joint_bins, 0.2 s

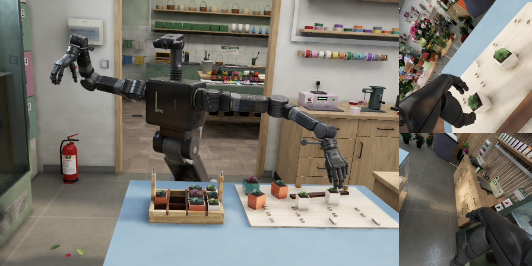R joints 123 87 -71 110 -86 103 -157, 324 -437 410, 0 0 -100, 100 0 0, 96, tips 15 -12 123, 21 106 124, 4 106 125, -13 107 122, -28 104 102. L joints 91 116 -103 60 106 -41 -35, 118 859 100, -10 18 -98, -87 -50 0, 52, tips 15 -13 125, 24 -80 125, 6 -80 125, -10 -40 66, -21 -39 59. Torso joints 325. Base. Camera 1631 989 657, -86 -44 -26, -46 88 5

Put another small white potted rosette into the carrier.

128 128 128 128 128 128 128 255 128 128 128 128 128 128 128 128 128 128 128 128 128 128 128 135 126 114 125 132 135 125 139 128 128 128 128 128 128 128 128 128 128 128 128 128 128 128 128 128 128 128
